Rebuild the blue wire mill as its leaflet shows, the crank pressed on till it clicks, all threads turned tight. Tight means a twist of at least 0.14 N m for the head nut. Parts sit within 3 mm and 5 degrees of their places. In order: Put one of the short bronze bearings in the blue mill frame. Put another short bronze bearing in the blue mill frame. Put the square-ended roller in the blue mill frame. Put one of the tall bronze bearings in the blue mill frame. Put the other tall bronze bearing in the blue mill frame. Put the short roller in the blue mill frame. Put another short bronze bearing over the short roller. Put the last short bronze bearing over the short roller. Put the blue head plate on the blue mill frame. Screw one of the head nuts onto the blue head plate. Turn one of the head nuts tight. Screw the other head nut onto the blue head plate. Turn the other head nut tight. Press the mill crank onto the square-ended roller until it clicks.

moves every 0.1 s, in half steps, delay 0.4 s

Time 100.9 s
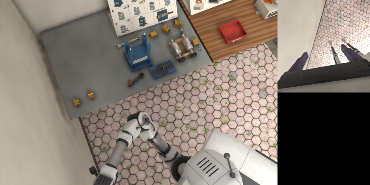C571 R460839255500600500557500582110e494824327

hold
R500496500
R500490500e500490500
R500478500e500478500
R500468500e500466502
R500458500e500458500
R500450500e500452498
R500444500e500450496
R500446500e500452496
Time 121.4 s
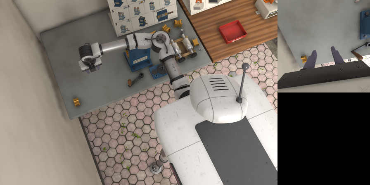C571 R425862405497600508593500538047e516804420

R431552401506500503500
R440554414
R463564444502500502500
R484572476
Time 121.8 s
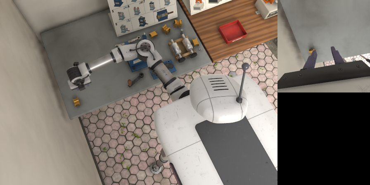C571 R410872384496599511593500538047e498809410

R496566496
R500552500
R500528500
hold
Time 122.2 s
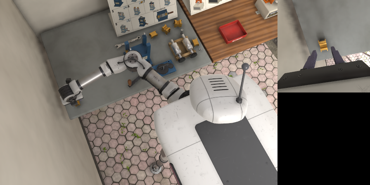C571 R402885371495599513593499538047e487815401

hold
hold
R502504500
R502506500502500500460
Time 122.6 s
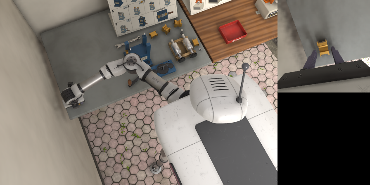C571 R402892371495599513593500538047e487819401

R502506500500500500460
R500502500500500500460
R502500500500500500460
R500500500500500500471
R500500500
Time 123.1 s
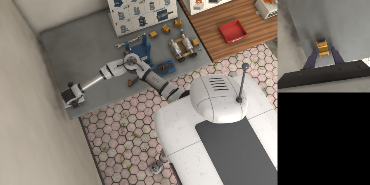C571 R402893371495599513593500538043e487819401

hold
hold
hold
hold
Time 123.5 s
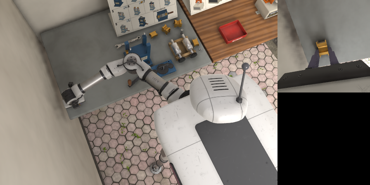C571 R402893371495599513593500538029e487819401

R504472502
R511444509
R539424530
R570426549502500500500e565460557
R592430567502500498500
R597432572
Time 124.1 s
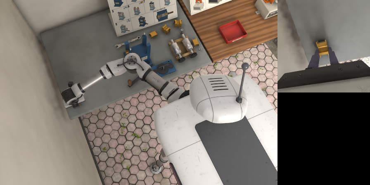C571 R403888372495599513593500538029e488816402

R599432574
R599430572502500498500
R599430572
R599432572502500496500
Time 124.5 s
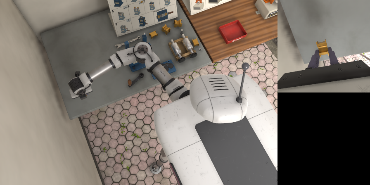C571 R417875382495599514593500538029e499810411

R599432574
R599432574
R599430574502500498500
R601432572
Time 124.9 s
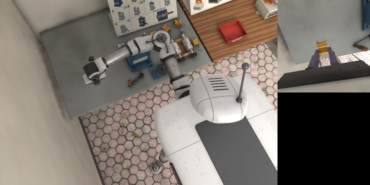C571 R437861397495599515592499538029e521801422

R599430572502500498500e609480497
R599432574502500498500
R601434574502500498500
R603440576502500498500
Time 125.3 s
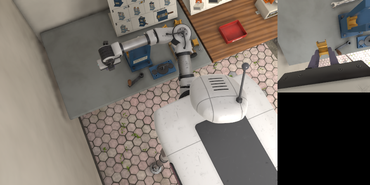C571 R457848412496599516592497538029e544794426

R607454577
R607470579502500498500
R609488579
R599504574502500498500
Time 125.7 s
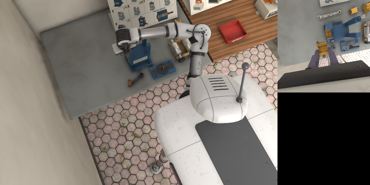C571 R480833429497598518592496538029e571789423

R566532549
R528556521502500498500
R504564502
R498556500
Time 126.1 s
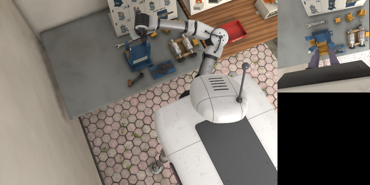C571 R499829443497598518592495538029e586791419

R498532500
R500512498
hold
hold
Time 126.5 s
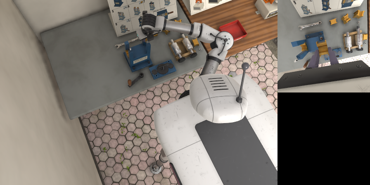C571 R505840448498598519592494538029e593797417

R498500500
R498504502
R498508504
R500508504502500500500
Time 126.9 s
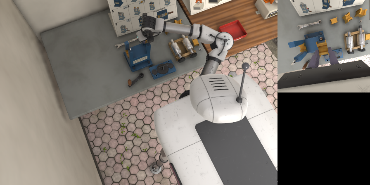C571 R505843447498598519592494538029e594799417

R500508502
R502506500
R504506498
hold
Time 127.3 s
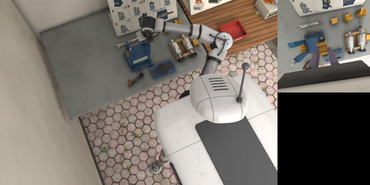C571 R504844448498598519592494538029e593799418

R504502498498500502500
R502502498496500504500
R502504500493500505500
R502506502491500505500
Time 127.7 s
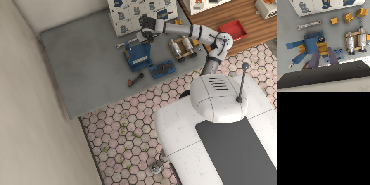C571 R505846448498598520592494538029e594800418

R500508502492500503500
R500506502496500502500
hold
hold
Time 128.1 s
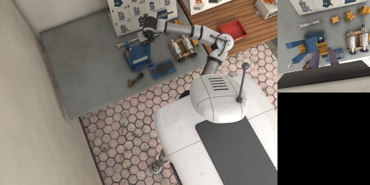C571 R505846448495598517592498539029e595801417

R500520500
R500544500
R500560500
R500560500
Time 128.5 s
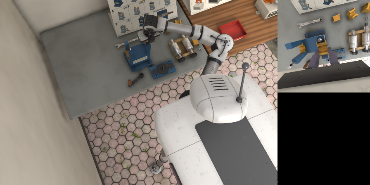C571 R505847448494599514592500539029e595803417

R500558500
R500552500
R500540500
R500526500e502518500
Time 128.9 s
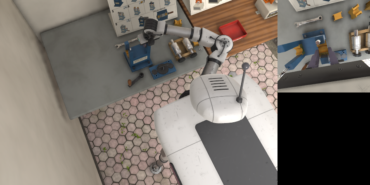C571 R505856448494599514592500538029e596807418

R500512500e502514500
hold
hold
hold
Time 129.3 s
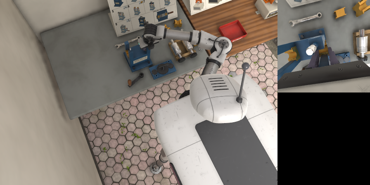C571 R505867448494599514592500538029e597813418

R500500500
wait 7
R500500500500500500510
R500500500500500500508
hold
hold
hold
R500482500
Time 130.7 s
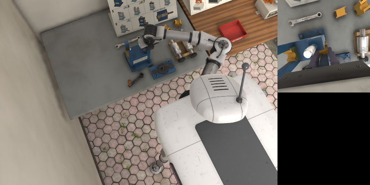C571 R505867448494599514592500538029e597813418

R500452500
R500420500
R500402500500500500517
R506396503
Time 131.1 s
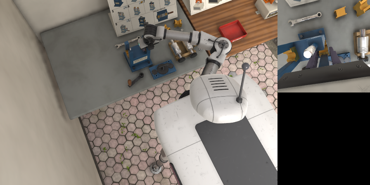C571 R505867448494599514592500538037e597813418

R518398506
R547440511496500500500
R587502519494500497500
R612550525492500497500
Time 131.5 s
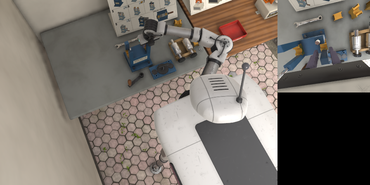C571 R505853448494599514592500538037e596806418

R620562526492500497500
R620562524492502497500
R620562524492502495500
R620562526492500495500
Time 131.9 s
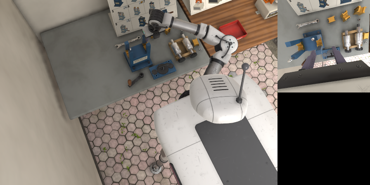C571 R518842451495599512592500538054e606804411

R618560526492500495500e549540451
R618560526494500497500
R614558523494500497500
R593556519494502497500
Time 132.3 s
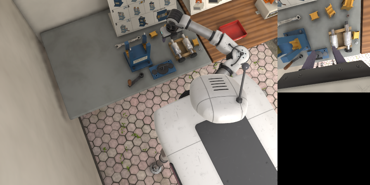C571 R539854456497600507593501538054e616810403

R557552512
R525538507498500498500
R508518503
hold
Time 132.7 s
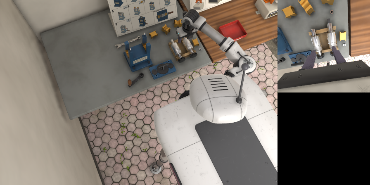C571 R563866461498600502592501538054e625818394

hold
R498522504
R495544508
R495556508
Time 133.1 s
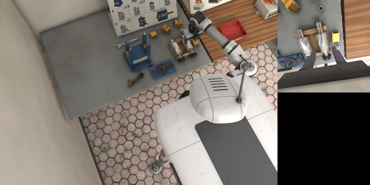C571 R571874463500600500593500538054e627821391

R497552506
R500548502
R498542500
R500526500
